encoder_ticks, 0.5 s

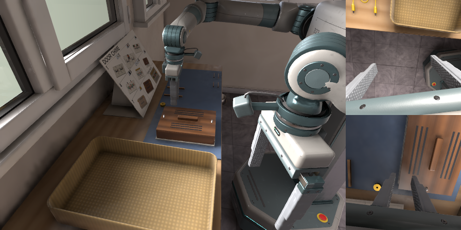R joints 95 17 -97 85 -84 85 -99, 651 -37 856, 0 0 -100, 24 97 0, 37. L joints 105 74 -88 108 99 -104 35, 503 485 975, 0 0 -100, 0 -100 0, 128. Torso joints 593. Base. Camera 704 732 1351, -5 -80 -60, -100 6 0
3133,2244,943,3015,1089,3014,921,37,3242,2890,1048,3272,3174,861,2445,128,593,0,0,2048

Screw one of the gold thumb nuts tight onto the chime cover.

3086,2317,927,2939,1055,2986,776,37,3241,2891,1048,3272,3174,861,2443,128,593,0,0,2048
